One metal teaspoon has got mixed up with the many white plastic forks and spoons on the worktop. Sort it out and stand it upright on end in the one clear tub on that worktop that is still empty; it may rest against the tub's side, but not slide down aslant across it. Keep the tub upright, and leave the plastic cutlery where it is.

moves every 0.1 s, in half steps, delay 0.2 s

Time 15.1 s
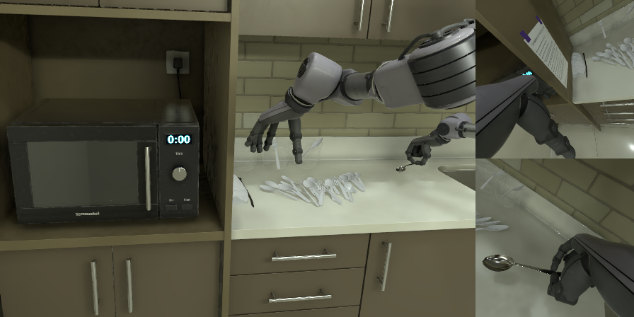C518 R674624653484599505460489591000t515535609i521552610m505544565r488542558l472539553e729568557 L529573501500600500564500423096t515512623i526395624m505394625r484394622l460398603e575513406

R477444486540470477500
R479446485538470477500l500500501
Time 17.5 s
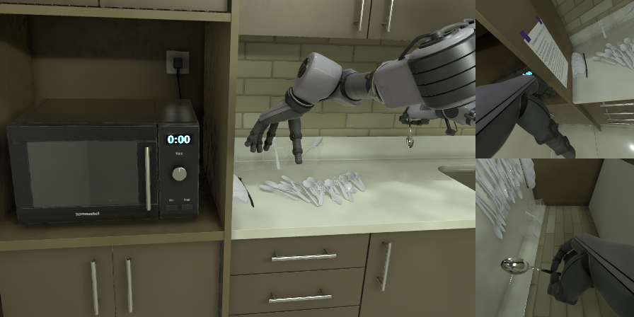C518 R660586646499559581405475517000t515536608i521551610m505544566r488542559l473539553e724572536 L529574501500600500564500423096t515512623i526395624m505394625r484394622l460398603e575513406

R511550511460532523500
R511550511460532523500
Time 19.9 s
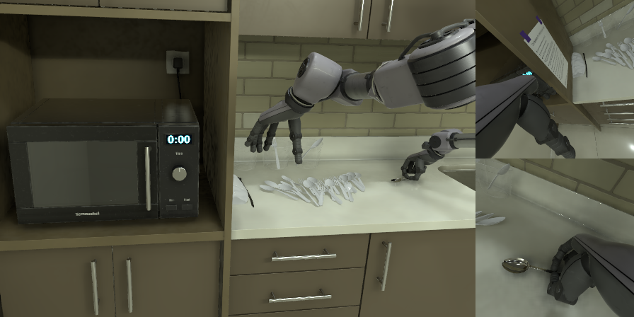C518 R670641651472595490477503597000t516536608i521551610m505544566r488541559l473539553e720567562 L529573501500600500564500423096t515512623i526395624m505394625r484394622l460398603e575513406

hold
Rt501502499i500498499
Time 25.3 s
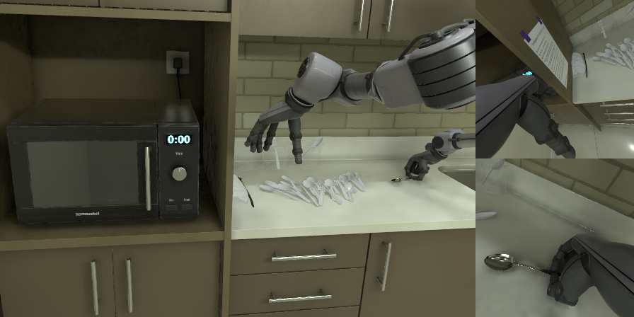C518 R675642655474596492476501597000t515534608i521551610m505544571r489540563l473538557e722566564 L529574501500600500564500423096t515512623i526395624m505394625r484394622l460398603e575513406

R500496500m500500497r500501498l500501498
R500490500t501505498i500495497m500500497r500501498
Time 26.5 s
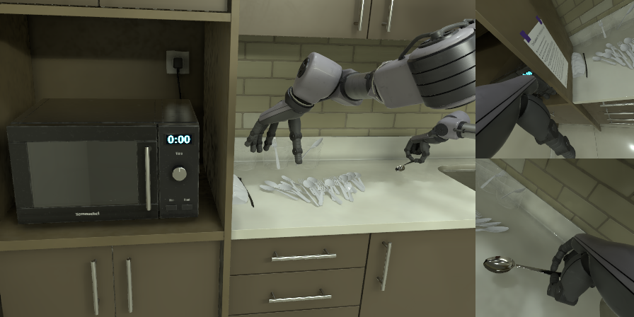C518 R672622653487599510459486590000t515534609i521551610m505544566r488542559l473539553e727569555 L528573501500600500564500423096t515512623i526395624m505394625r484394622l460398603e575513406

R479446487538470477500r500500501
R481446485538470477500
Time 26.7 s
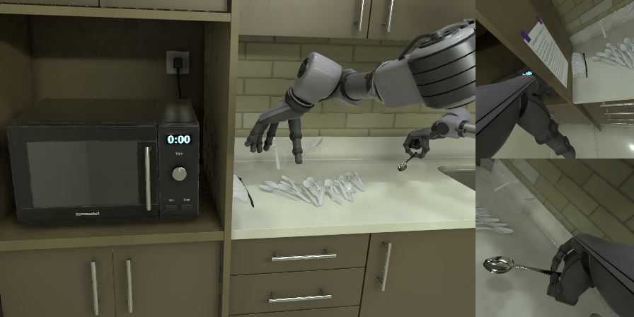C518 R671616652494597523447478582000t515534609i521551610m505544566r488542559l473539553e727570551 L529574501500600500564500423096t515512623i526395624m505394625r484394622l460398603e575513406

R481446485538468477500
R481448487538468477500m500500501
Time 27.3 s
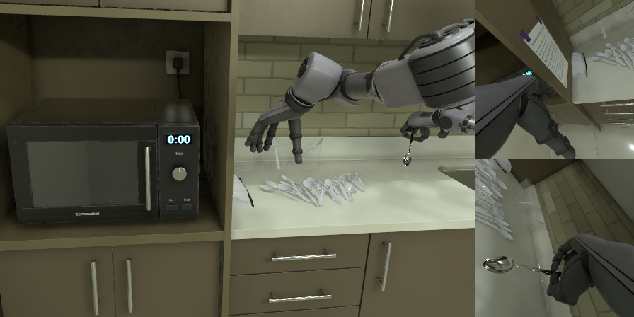C518 R665599649503580560418468547000t515534609i521551610m505544567r488542559l473539554e725572541 L529573501500600500564500423096t515512623i526395624m505394625r484394622l460398603e575513406

R485452489536470478500
R487458491531474482500
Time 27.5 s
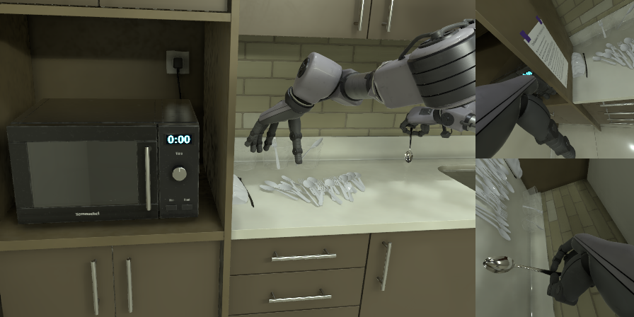C518 R663594648503574567412469537000t515534609i521551610m505544567r488542559l473539554e725572539 L529573501500600500564500423096t515512623i526395624m505394625r484394622l460398603e575513406

R490470493523482486500
R492480493515488491500
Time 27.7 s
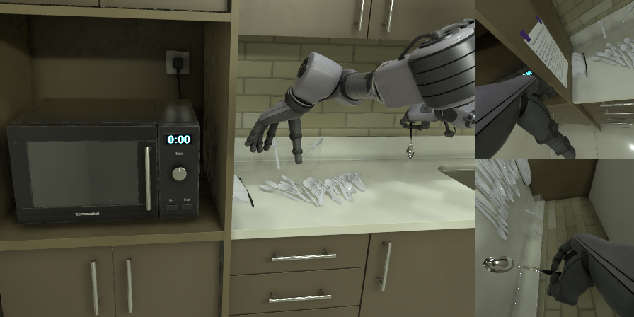C518 R661587647500561579406474520000t515534609i521551610m505544568r488542559l473539555e725572537 L529574501500600500564500423096t515512623i526395624m505394625r484394622l460398603e575513406

R496490498506492494500t502505497
R498494500m500500499l500500499
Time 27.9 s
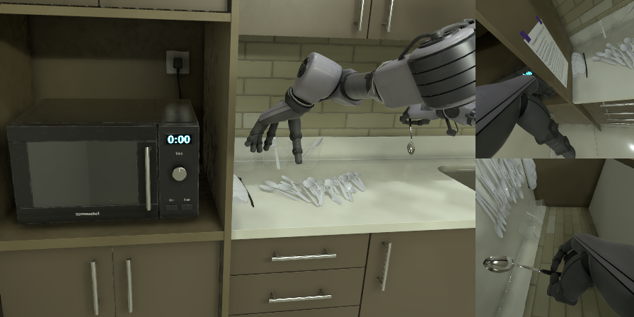C518 R660584646497554584403478511000t515534609i521551610m505544568r488542559l473539555e726572536 L529574501500600500564500423096t515512623i526395624m505394625r484394622l460398603e575513406

R500498500502498500500r500500499
hold
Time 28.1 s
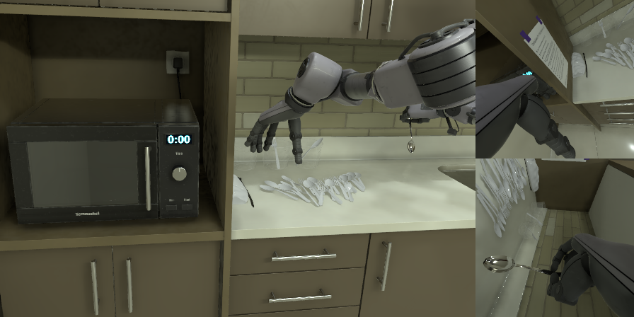C518 R659582646496552586402480508000t515534609i521551610m505544568r488542559l473539555e726572536 L528573501500600500564500423096t515512623i526395624m505394625r484394622l460398603e575513406

R500500500500500500500t501504498
hold
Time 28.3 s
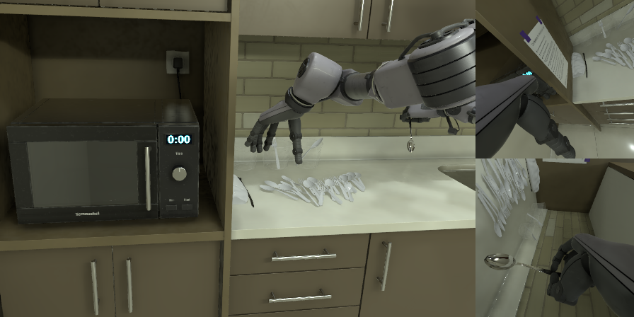C518 R659582646495551586402480507000t516534608i521551610m505544567r488542559l473539554e726572536 L529573501500600500564500423096t515512623i526395624m505394625r484394622l460398603e575513406

hold
hold
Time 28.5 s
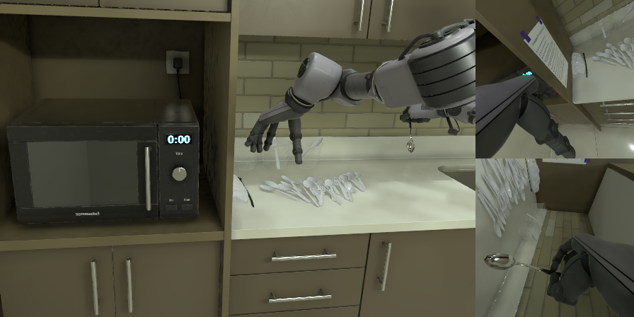C518 R659582646495551586402480507000t516534608i521551610m505544567r488542559l473539554e726572536 L529574501500600500564500423096t515512623i526395624m505394625r484394622l460398603e575513406

hold
B504503502
B511508505
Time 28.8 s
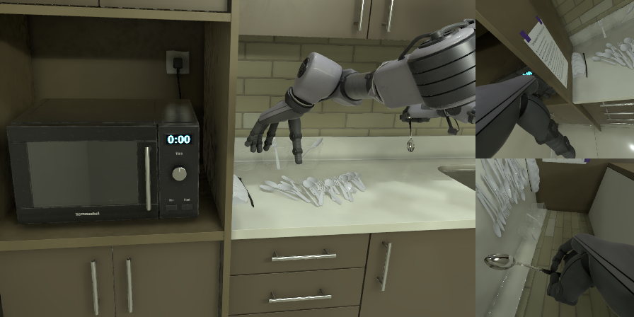C518 R659582646495551586402480507000t516534608i521551610m505544567r488542559l473539554e726572536 L529574501500600500564500423096t515512623i526395624m505394625r484394622l460398603e575513406

B519514509
B527521512
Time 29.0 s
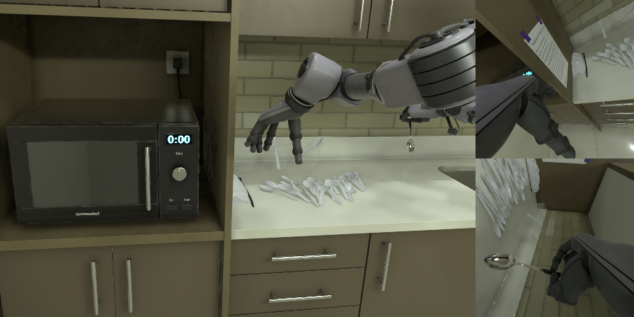C518 R659582646495551586402480507000t516534608i521551610m505544567r488542559l473539554e725572536 L528574501500600500564500423096t515512623i526395624m505394625r484394622l460398603e575513406

B535526515
B541531518
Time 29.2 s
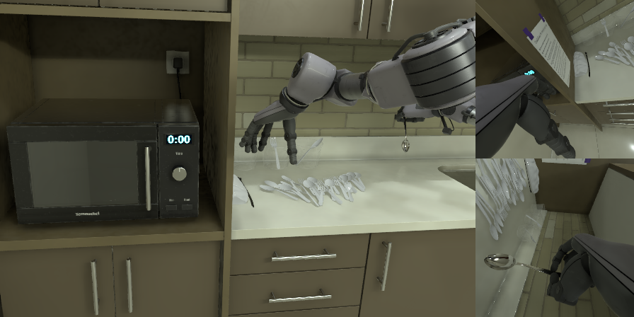C518 R653582646494551586402480505000t516534608i521551610m505544567r488542559l473539554e721572538 L524574500500600500565500424096t515512623i526395624m505394625r484394622l460398603e571513406

B546535521
B550539523
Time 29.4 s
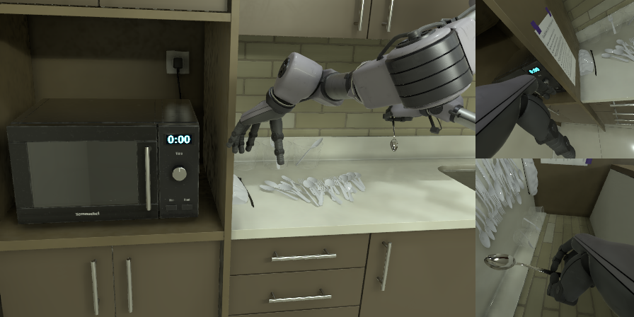C518 R641582648492551586402480503000t516534608i521551610m505544567r488542559l473539554e711572540 L515574498500600500567500425096t515512623i526395624m505394625r484394622l460398603e565513405

B554542524
R500500500 B556543525
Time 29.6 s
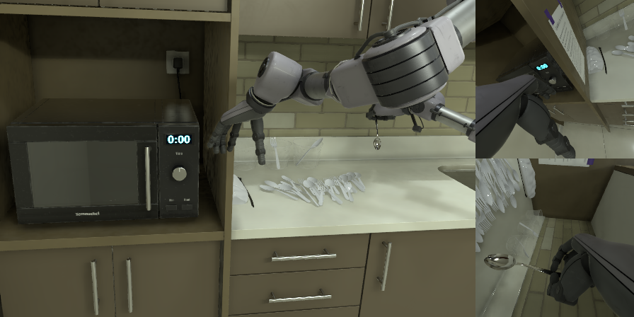C518 R625582649490551586402480501000t516534608i521551610m505544567r488542559l473539554e699572544 L504574496500600500569500427096t515512623i526395624m505394625r484394622l460398603e556513404

B558544526
B557544526
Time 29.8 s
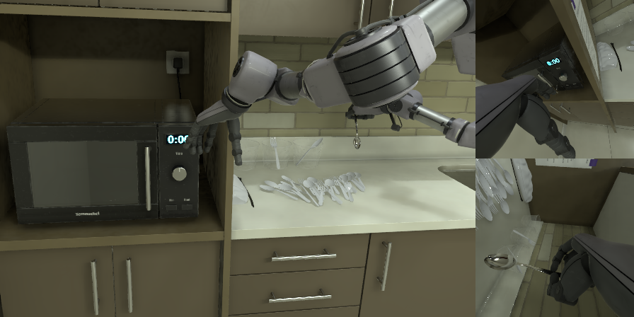C518 R606582650487551585402480497000t516534608i521551610m505544567r488542559l473539554e683572547 L490574493500600500571500430096t515512623i526395624m505394625r484394622l460398603e545513403

B557544526
B553542525
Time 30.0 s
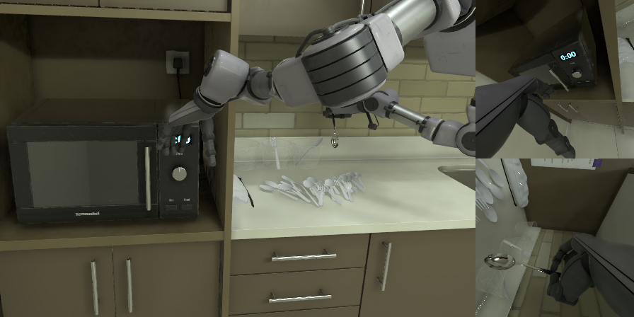C518 R586582650484551585402480494000t516534608i521551610m505544567r488542559l473539554e667572550 L475573489500600500574500432096t515512623i526395624m505394625r484394622l460398603e534513401

B550538523
B546536521
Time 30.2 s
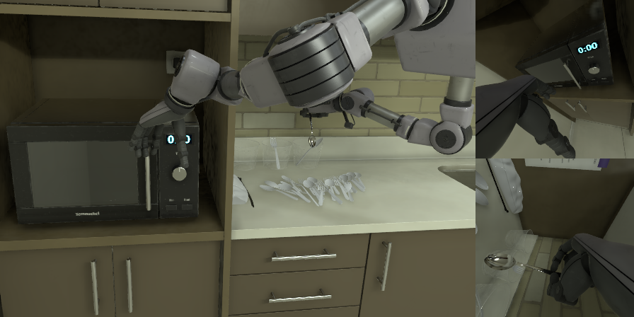C518 R564582650481551584403480490000t516534608i521551610m505544567r488542559l473539554e649572553 L460573484500600500576500435096t515512623i526395624m505394625r484394622l460398603e523513399

B540531518
B534526515
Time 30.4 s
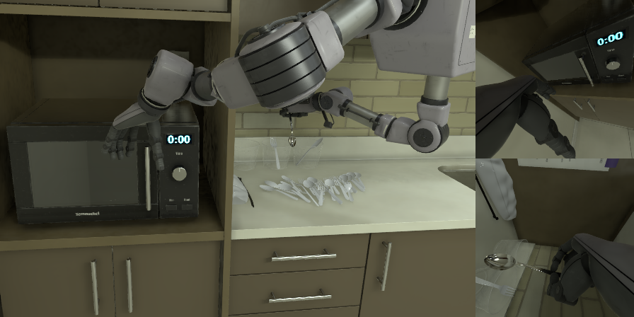C518 R546582648478551583403480487000t516534608i521551610m505544567r488542559l473539554e634572555 L448574480500600500578500438096t515512623i526395624m505394625r484394622l460398603e513513396

B528520512
B519514509
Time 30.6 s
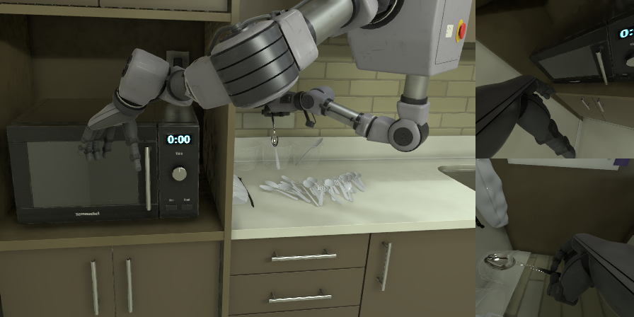C518 R531582647476551583403480484000t516534608i521551610m505544567r488542559l473539554e622572555 L438573476500600500580500440096t515512623i526395624m505394625r484394622l460398603e505513394

B512509506
hold
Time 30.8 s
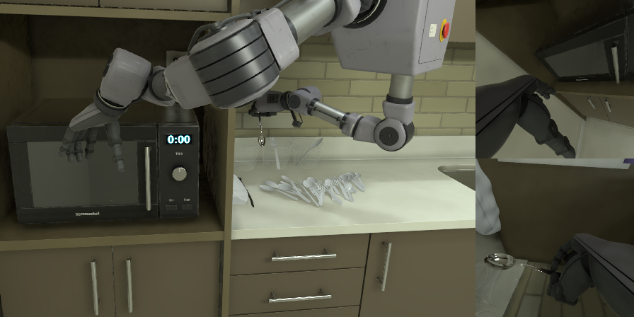C518 R521582646474551582404480482000t516534608i521551610m505544567r488542559l473539554e613572556 L430573473500600500581500442096t515512623i526395624m505394625r484394622l460398603e499513393

hold
hold
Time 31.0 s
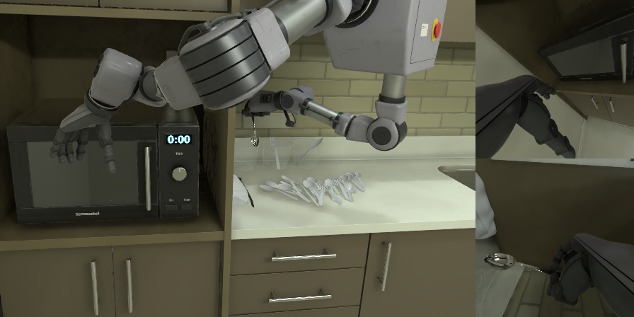C518 R516582645473551582404480481000t516534608i521551610m505544567r488542559l473539554e609572556 L427573471500600500582500442096t515512623i526395624m505394625r484394622l460398603e497513392

hold
hold
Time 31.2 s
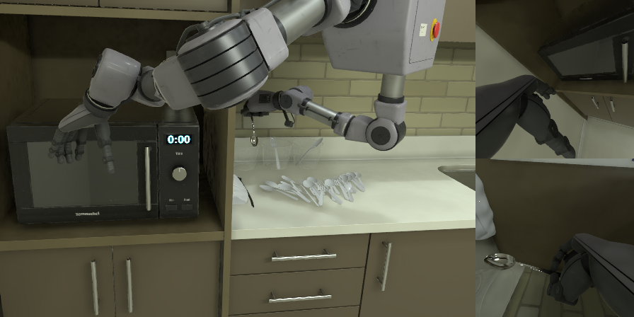C518 R516582645473551582404480481000t516534608i521551610m505544567r488542559l473539554e609572556 L427574471500600500582500442096t515512623i526395624m505394625r484394622l460398603e497513392

hold
R497500518
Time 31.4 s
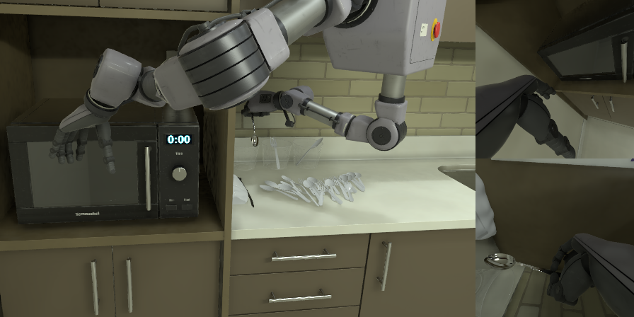C518 R516582645473551582404480481000t516534608i521551610m505544567r488542559l473539554e609572556 L427573471500600500582500442096t515512623i526395624m505394625r484394622l460398603e497513392

R493502538
R490500561
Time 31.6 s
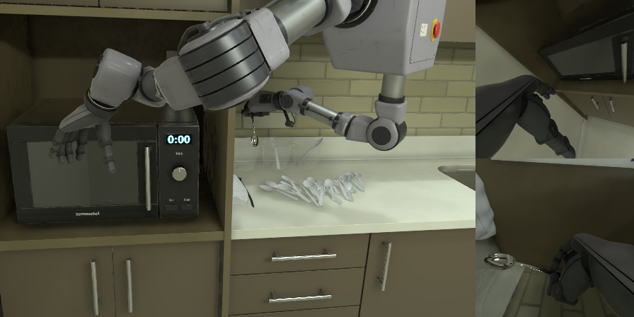C518 R516582645473551582404480481000t516534608i521551610m505544567r488542559l473539554e609572556 L427574471500600500582500442096t515512623i526395624m505394625r484394622l460398603e497513392

R487502571500500498500
R486502583
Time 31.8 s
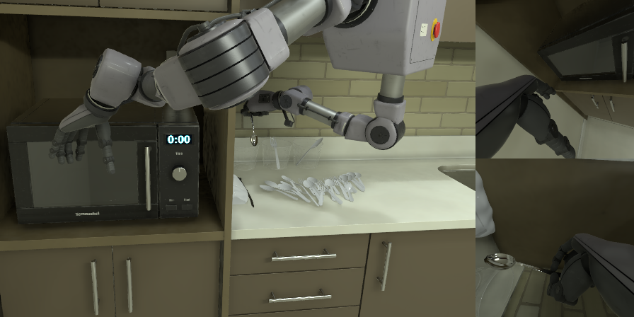C518 R515582649473551582404480481000t516534608i521551610m505544567r488542559l473539554e609572560 L427573471500600500582500442096t515512623i526395624m505394625r484394622l460398603e497513392

R486502587t502505498m500501499l500500499
R486502581498502498500
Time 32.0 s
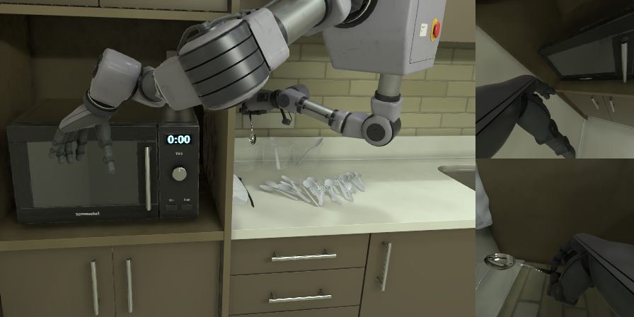C518 R514582656473551582404480481000t516534608i521551610m505544567r488542559l473539554e608571568 L427574471500600500582500442096t515512623i526395624m505394625r484394622l460398603e497513392

R487502569
R491502549
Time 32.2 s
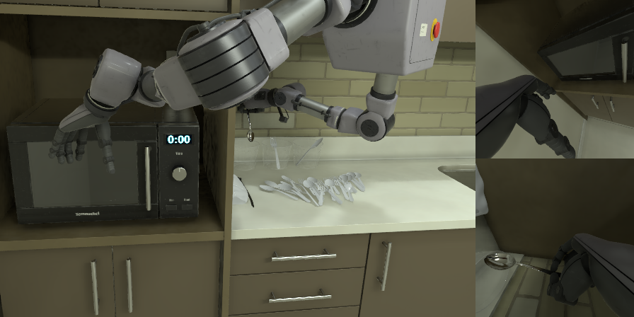C518 R512583665474551582404481481000t516534608i521551610m505544566r488542559l473539553e606569576 L427574471500600500582500442096t515512623i526395624m505394625r484394622l460398603e497513392

R496502536m500499501l500500501
R497500518r500500501
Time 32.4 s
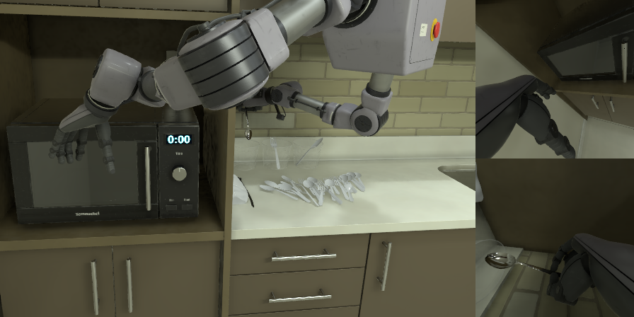C518 R511583673475552582403481482000t516534608i521551610m505545566r488542559l473539553e603567582 L427573471500600500582500442096t515512623i526395624m505394625r484394622l460398603e497513392

R498500506
Rt501505498r500500499
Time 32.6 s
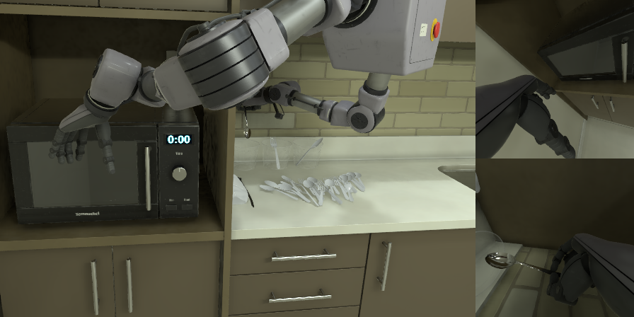C518 R510583677475552582403481482000t516534608i521551610m505544566r488542559l473539553e601566585 L427574471500600500582500442096t515512623i526395624m505394625r484394622l460398603e497513392

Ri500497498m500500499r500500499
hold
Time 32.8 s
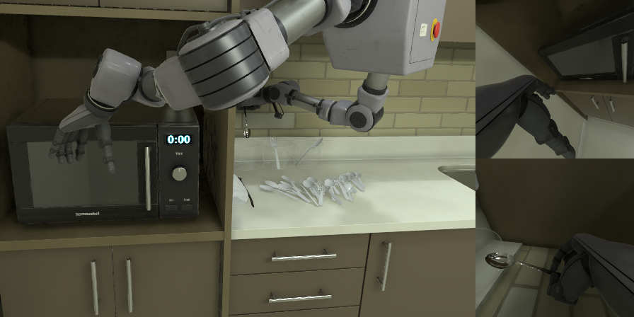C518 R510583678475552582403481482000t516534608i521551610m505544567r488542559l473539554e601565585 L427574471500600500582500442096t515512623i526395624m505394625r484394622l460398603e497513392

hold
R496518506
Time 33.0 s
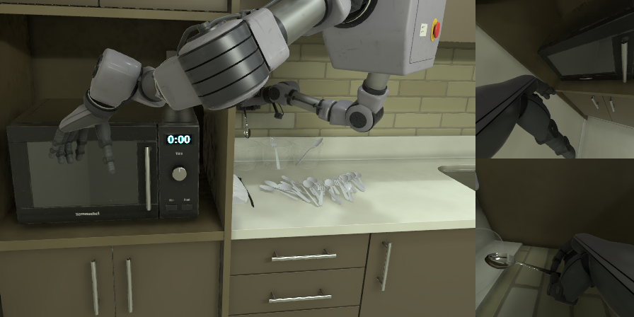C518 R510583678475552582403481482000t516534608i521551610m505544566r488542558l473539554e601565585 L427574471500600500582500442096t515512623i526395624m505394625r484394622l460398603e497513392

R491538515502498498500
R489556521
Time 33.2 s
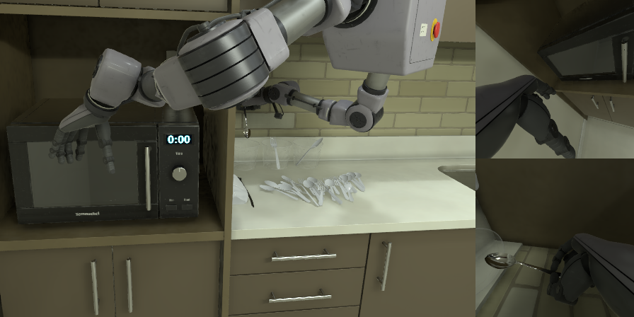C518 R510583678475552582403481482000t516535608i521551610m505544566r488542558l473539554e601565585 L427574471500600500582500442096t515512623i526395624m505394625r484394622l460398603e497513392

R486566525
R484568525500500498500i500496498
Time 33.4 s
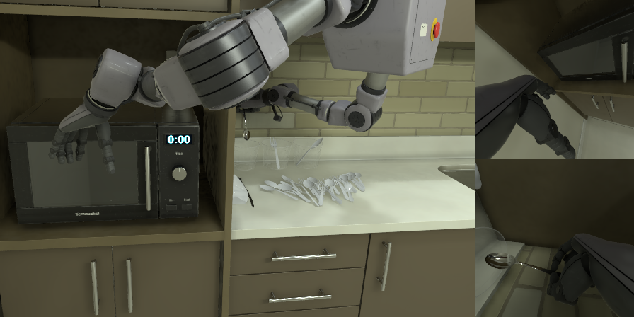C518 R509587679475552582403482481000t516535608i521551610m505544566r488542558l473539554e599565586 L427573471500600500582500442096t515512623i526395624m505394625r484394622l460398603e497513392

R484566525i500495497l500500499
R489560519
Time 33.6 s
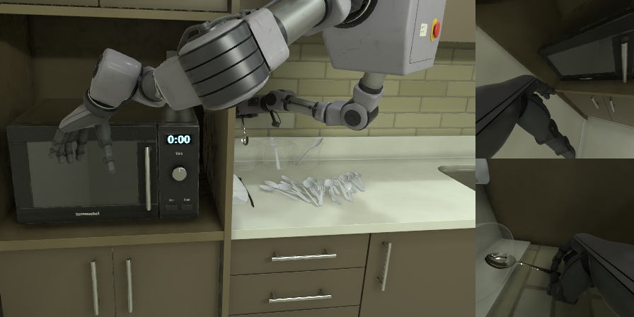C518 R508594681474551582403482481000t516535608i521551610m505544566r488542558l473539554e596564587 L427574471500600500582500442096t515512623i526395624m505394625r484394622l460398603e497513392

R495552514500500498500
R495546510m500500501r500500501
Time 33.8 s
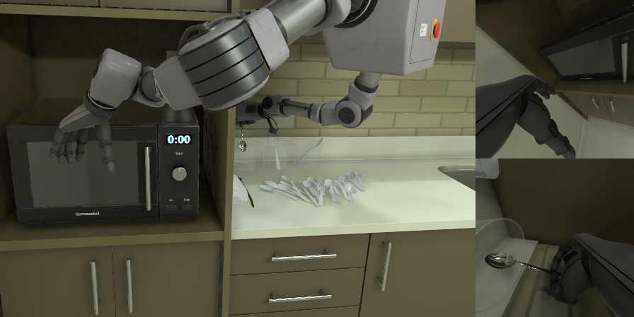C518 R506601684475551582403483481000t516535608i521551610m505544566r488542558l473539554e592563589 L427573471500600500582500442096t515512623i526395624m505394625r484394622l460398603e497513392

R495540510l500500501
R498530506
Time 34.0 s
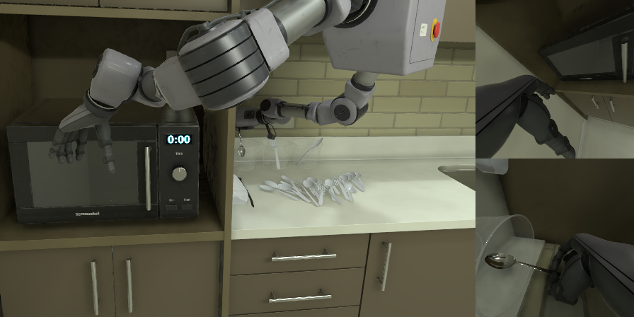C518 R505606686475551582403483481000t516535608i521551610m505544566r488542558l473539553e589562591 L427574471500600500582500442096t515512623i526395624m505394625r484394622l460398603e497513392

R500520502
R500512500
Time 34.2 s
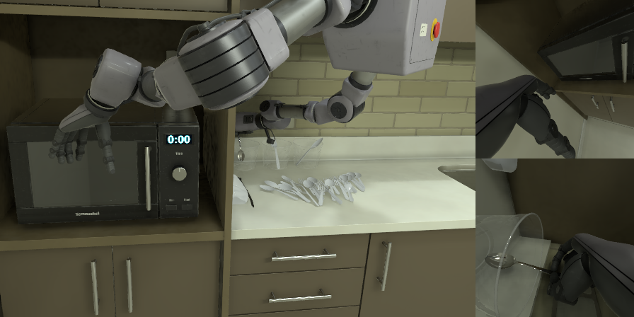C518 R505611687475551582403484481000t516535608i521551610m505544566r488542559l473539553e587560592 L427574471500600500582500442096t515512623i526395624m505394625r484394622l460398603e497513392

Rt501504498i500496498
R500500502
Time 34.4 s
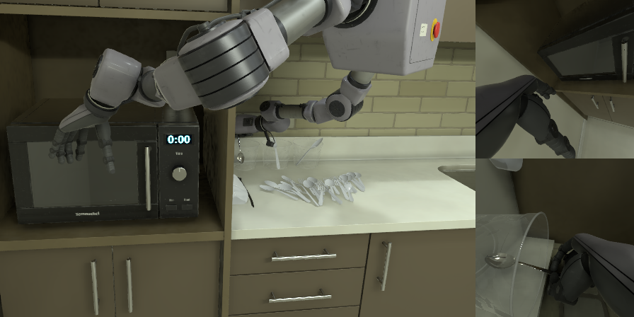C518 R505613687475551582403484481000t516535608i521551610m505544567r488542559l473539554e586559593 L427574471500600500582500442096t515512623i526395624m505394625r484394622l460398603e497513392

hold
hold
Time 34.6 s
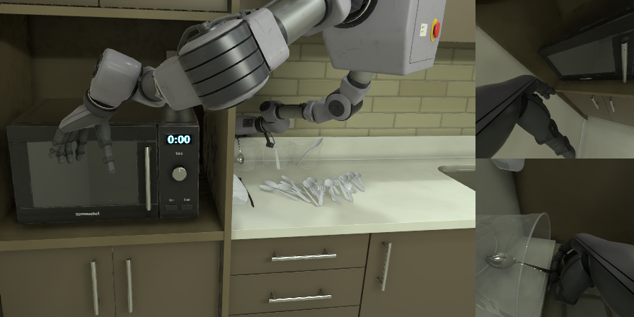C518 R505613687475551582403484481000t516535608i521551610m505544567r488542559l473539554e586559594 L427574471500600500582500442096t515512623i526395624m505394625r484394622l460398603e497513392

hold
R500502500
